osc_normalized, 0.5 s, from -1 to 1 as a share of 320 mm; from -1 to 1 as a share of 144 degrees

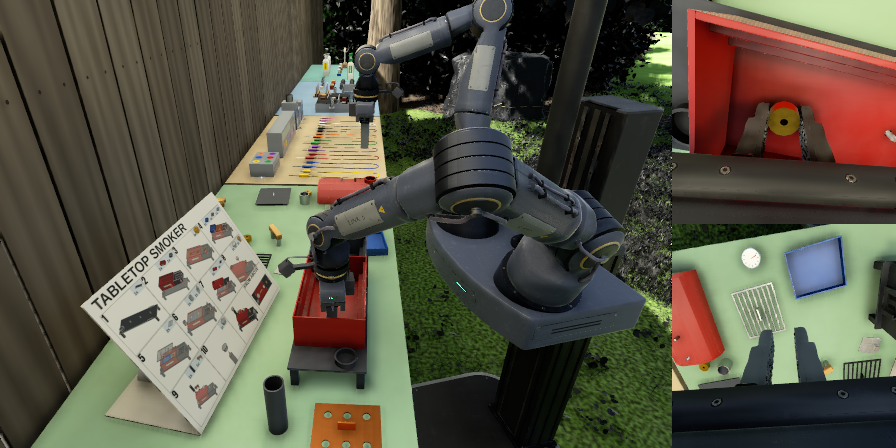R 271 -389 297, 1 0 -100, 35 94 0, 19. L 476 72 74, 1 0 -100, -16 -99 0, 27. Base. Camera 618 729 675, -20 -85 -48, -97 23 -1

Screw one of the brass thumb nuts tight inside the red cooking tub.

[0.000, 0.000, 0.000, 0.000, 0.000, 0.000, 0.66, 0.000, 0.002, -0.001, 0.000, 0.000, -0.183, 0.29, 0.000, 0.000, 0.000]
